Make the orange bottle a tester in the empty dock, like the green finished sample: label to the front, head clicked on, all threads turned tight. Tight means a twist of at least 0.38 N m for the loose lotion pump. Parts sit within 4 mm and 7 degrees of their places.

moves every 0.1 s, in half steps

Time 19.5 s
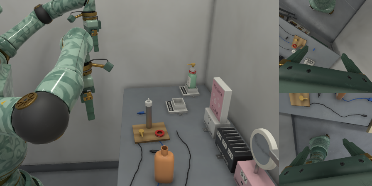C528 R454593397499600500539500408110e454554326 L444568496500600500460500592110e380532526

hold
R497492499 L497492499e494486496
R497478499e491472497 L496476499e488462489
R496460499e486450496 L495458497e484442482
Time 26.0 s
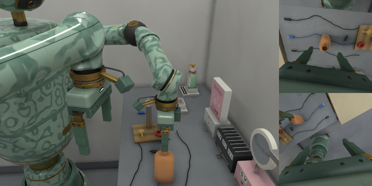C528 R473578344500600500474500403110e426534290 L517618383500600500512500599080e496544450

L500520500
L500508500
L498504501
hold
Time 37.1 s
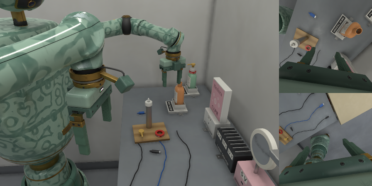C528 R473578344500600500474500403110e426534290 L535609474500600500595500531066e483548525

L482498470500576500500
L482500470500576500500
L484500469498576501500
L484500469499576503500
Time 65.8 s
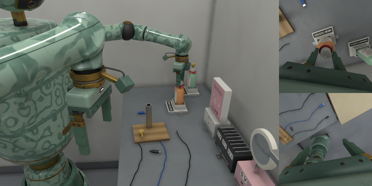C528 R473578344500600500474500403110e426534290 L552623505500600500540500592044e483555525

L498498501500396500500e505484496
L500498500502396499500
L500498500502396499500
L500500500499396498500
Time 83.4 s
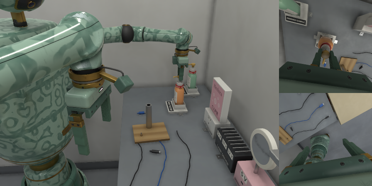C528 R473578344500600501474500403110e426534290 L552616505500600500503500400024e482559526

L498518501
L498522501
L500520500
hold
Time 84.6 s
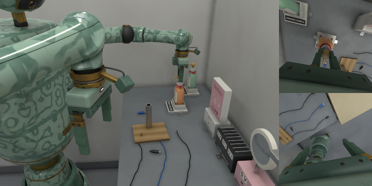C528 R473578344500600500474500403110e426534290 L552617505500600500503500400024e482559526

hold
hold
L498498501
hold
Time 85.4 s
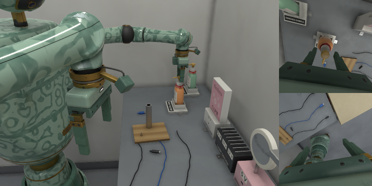C528 R473578344500600500474500403110e426534290 L552617505500600499503499400056e482559526

hold
L498496501
L498478501
L497456499
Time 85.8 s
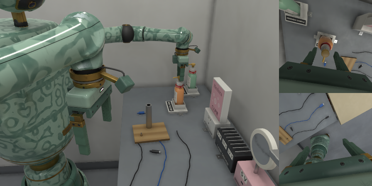C528 R473578344500600500474500403110e426534290 L552613505500600499503499400056e482558526

L494432494
L487420487500500500534
L471420469
L456430453
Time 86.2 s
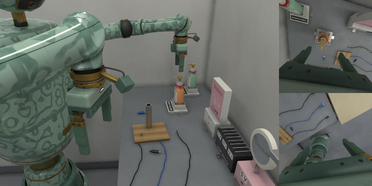C528 R473578344500600500474500403110e426534290 L547597500500600500503500400090e481552528

L452452448
L456472453
L466488465
L476496478
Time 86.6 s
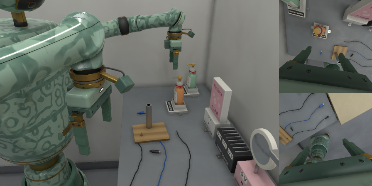C528 R473578344500600500474500403110e426534290 L539592492500600500503500400090e478549530

L488500489
hold
hold
hold
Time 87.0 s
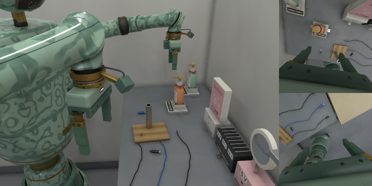C528 R473578344500600500474500403110e426534290 L538592491500600500503500400090e478549530

hold
hold
hold
hold
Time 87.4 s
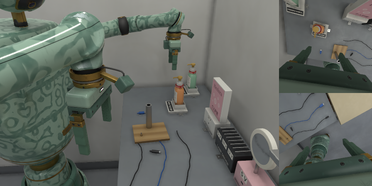C528 R473578344500600500474500403110e426534290 L538592491500600500503500400090e478549530

hold
hold
hold
hold
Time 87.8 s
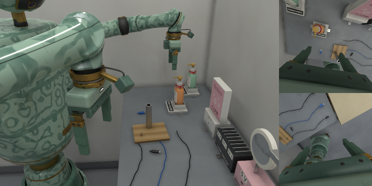C528 R473578344500600500474500403110e426534290 L538592491500600500503500400090e478549530

hold
hold
hold
hold
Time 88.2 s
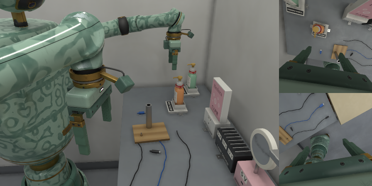C528 R473578344500600500474500403110e426534290 L538592491500600500503500400090e478549530

done
